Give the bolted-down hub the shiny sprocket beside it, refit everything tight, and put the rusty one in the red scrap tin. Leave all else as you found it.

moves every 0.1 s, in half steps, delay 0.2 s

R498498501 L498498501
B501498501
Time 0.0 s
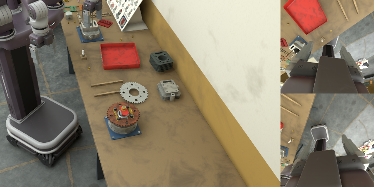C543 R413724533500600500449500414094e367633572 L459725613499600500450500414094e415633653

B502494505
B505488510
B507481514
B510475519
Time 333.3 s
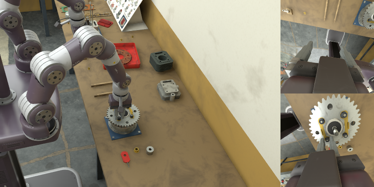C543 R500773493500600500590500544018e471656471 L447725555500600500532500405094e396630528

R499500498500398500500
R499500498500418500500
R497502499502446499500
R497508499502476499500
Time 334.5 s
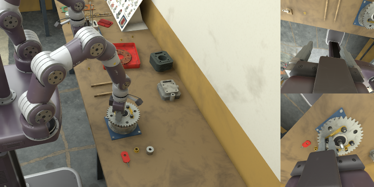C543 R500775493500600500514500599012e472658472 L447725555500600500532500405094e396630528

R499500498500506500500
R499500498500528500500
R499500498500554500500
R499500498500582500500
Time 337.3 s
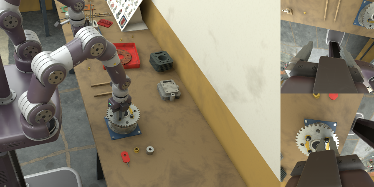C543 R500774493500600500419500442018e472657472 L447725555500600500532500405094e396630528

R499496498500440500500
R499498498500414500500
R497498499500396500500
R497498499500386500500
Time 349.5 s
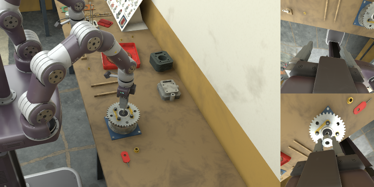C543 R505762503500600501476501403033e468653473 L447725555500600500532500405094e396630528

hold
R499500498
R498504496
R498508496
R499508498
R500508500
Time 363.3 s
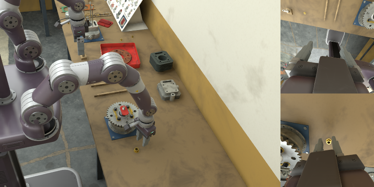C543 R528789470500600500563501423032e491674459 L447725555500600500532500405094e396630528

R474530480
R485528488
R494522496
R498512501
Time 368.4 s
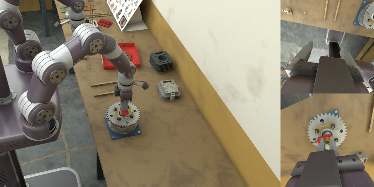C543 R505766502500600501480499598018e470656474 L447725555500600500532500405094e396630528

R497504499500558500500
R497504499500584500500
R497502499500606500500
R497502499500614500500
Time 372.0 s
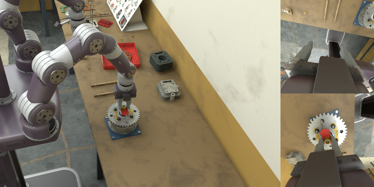C543 R505767502500600501409501458028e470656474 L447725555500600500532500405094e396630528

R499498498500386500500
R499498498500386500500
R499498498500386500500
R497500499500386500500
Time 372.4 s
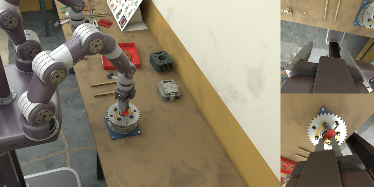C543 R505767502500600501474501404028e470656474 L447725555500600500532500405094e396630528

R497500499500386500500
R499498498500386500500
R499498498500386500500
R499498498500386500500
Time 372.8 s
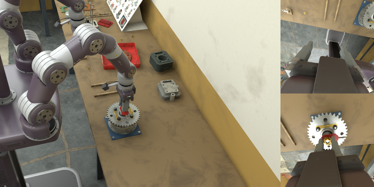C543 R505767502500600501557500418028e470656474 L447725555500600500532500405094e396630528

R497498499500386500500
R497498499500386500500
R499498498500386500500
R499498498502386499500
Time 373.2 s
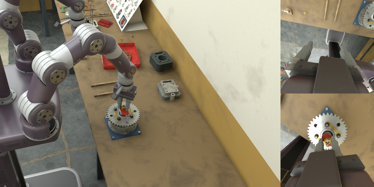C543 R505767503500600500600500490028e470656474 L447725555500600500532500405094e396630528

R499500498502386499500
R499500498500386500500
R499498498500386500500
R497498499500388500500
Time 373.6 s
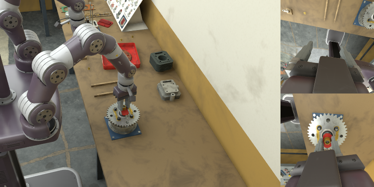C543 R505767502500600500571500570028e471656474 L447725555500600500532500405094e396630528

R496498497502392499500
R499498498502410499500
R499498498500434500500
R499498498500466500500
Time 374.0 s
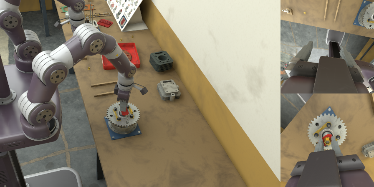C543 R505767502500600501501499600028e470656474 L447725555500600500532500405094e396630528

R499498498500490500500
hold
hold
R497500499500500500472
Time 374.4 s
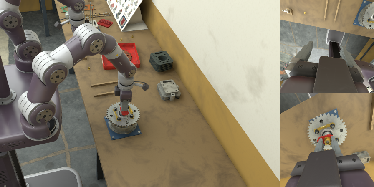C543 R505767502500600500485500599028e471656474 L447725555500600500532500405094e396630528

hold
hold
hold
R499498498502516499500
R499498498500542500500
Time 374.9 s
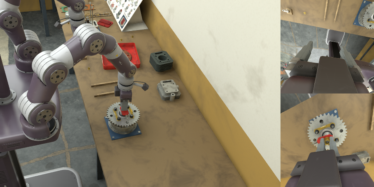C543 R505767502500600500485500599018e471656474 L447725555500600500532500405094e396630528

R499498498500570500500
R499498498499594498500
R499498498497608499500
R499498498500612500500
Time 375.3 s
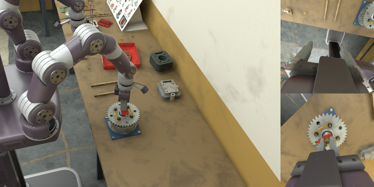C543 R505767502500600501525499597018e470656474 L447725555500600500532500405094e396630528

R497498499500614500500
R496498497498614501500
R496498497498614501500
R496498497498614501500
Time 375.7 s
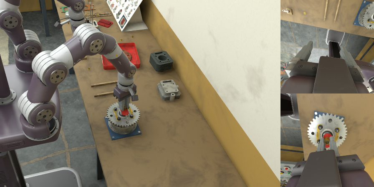C543 R505767503500600501589500545018e470656474 L447725555500600500532500405094e396630528

R496498497498614501500
R496498497498614501500
R496498497498614501500
R496498497500614500500
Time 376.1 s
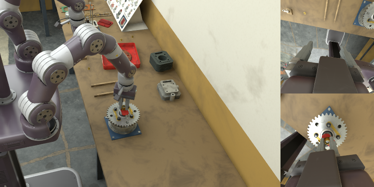C543 R505767503500600500592500461018e470656474 L447725555500600500532500405094e395630528

R496498497500616500500
R495500498499614503500
R495500498501614502500
R495500498500614500500
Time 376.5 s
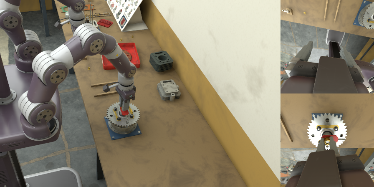C543 R505767502500600500519500402018e471656474 L447725555500600500532500405094e395630528

R495500498498614501500
R495500498501614502500
R496500500500614500500
R496500500498614501500
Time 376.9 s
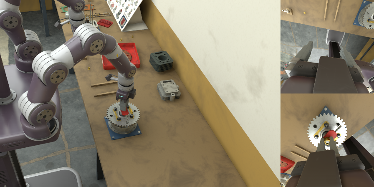C543 R505767502500600501437501422018e470656474 L447725555500600500532500405094e395630528

R496500500501614502500
R496500500500614500500
R496500500500600500500
R496500500501578502500
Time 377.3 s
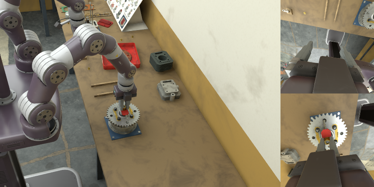C543 R505767502500600501401500487018e470656474 L447725555500600500532500405094e396630528

R496500500501550502510
R496500500500522500500
hold
hold
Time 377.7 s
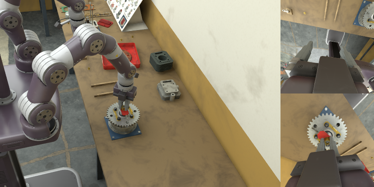C543 R505767502500600501407500537028e470656475 L447725555500600500532500405094e396630528

R499498498501484502500
R499498498501458502500
R499498498500430500500
R499498498500406500500
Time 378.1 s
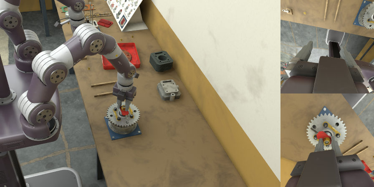C543 R505767502500600501404499529028e471656474 L447725555500600500532500405094e396630528

R499498498502392499500
R499498498502386499500
R497498499500386500500
R497498499500386500500
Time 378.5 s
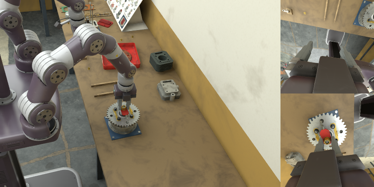C543 R505767502500600501409500458028e471656474 L447725555500600500532500405094e396630528

R499498498500386500500
R499498498500386500500
R499500498501386502500
R499500498501386502500
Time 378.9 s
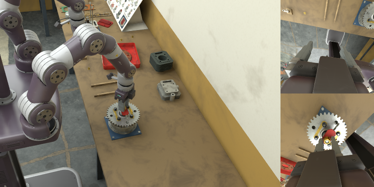C543 R505767502500600500474500404028e470656475 L447725555500600500532500405094e396630528

R499498498502386499500
R497498499502386499500
R497498499500386500500
R499498498500386500500
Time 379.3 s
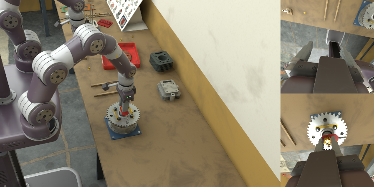C543 R505767502500600501557501418028e471656474 L447725555500600500532500405094e396630528

R499498498500386500500
R499498498500386500500
R497498499502386499500
R497500499502386499500
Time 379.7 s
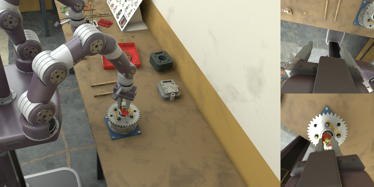C543 R505767502500600500600500490028e471656475 L447725555500600500532500405094e396630528

R499500498500386500500
R499498498500386500500
R499498498502386499500
R499498498502386499500
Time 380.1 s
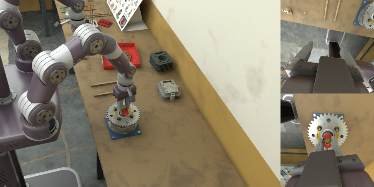C543 R505767502500600500564500577028e471657475 L447725555500600500532500405094e396630528

R499498498500400500500
R497498499500422500500
R497498499500452500500
R499498498500480500500
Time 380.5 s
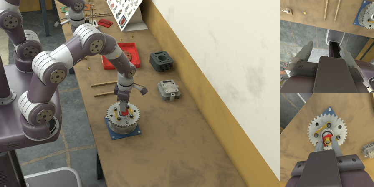C543 R505767502500600500501500600028e470656475 L447725555500600500532500405094e396630528

hold
R499498498502500499500
hold
hold
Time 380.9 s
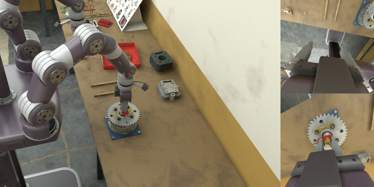C543 R505767502500600500486500599028e470656474 L447725555500600500532500405094e396630528

R497500499500500500472
hold
hold
hold
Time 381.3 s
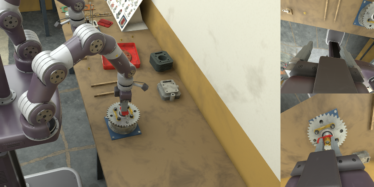C543 R505767502500600501486499599018e470656474 L447725555500600500532500405094e396630528

R499498498500514500500
R499498498500538500500
R499500498500566500500
R499500498500590500500
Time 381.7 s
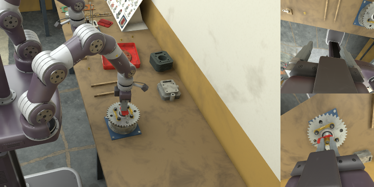C543 R505767502500600501499499600018e470656474 L447725555500600500532500405094e396630528

R499500498500604500500
R499500498500608500500
R499500498498610501500
R498500496498610501500
